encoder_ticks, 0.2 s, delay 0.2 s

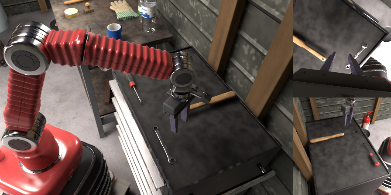R joints 66 17 90 1 68 42, 256 -521 74, 5 -6 -100, -94 32 -7, 52. Camera -273 -611 806, 61 26 -75, 38 -92 0
2802,2243,3074,2064,2825,2528,52

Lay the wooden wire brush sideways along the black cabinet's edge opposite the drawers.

2770,2316,2972,2096,2828,2350,52
